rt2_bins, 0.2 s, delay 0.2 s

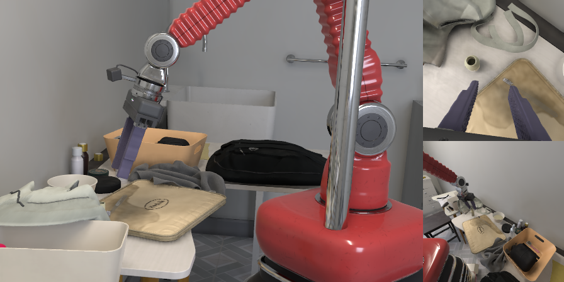R 301 456 152, 16 26 -95, 94 -33 6, 50. Camera -804 1107 498, 76 -62 -21, -62 -78 4

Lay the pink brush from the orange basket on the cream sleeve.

0 159 108 135 116 121 146 161
